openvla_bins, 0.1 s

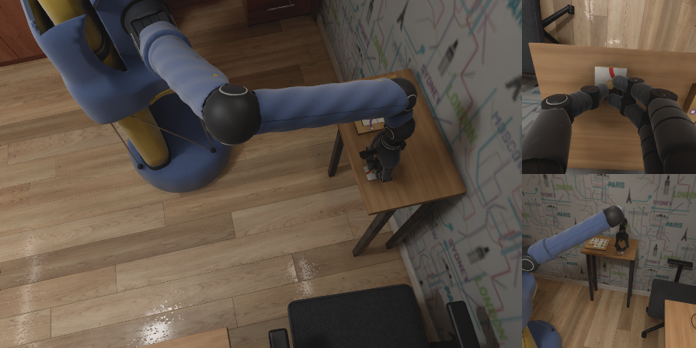R 370 -16 1278, 5 41 91, -21 -89 41, 0, tips 0 -12 177, 15 14 179, -15 7 176. Base. Camera 1994, -5 -40 -91

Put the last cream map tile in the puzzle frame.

127 123 123 128 130 132 0 128 128 128 128 128 128 128 128 128 128 128 128
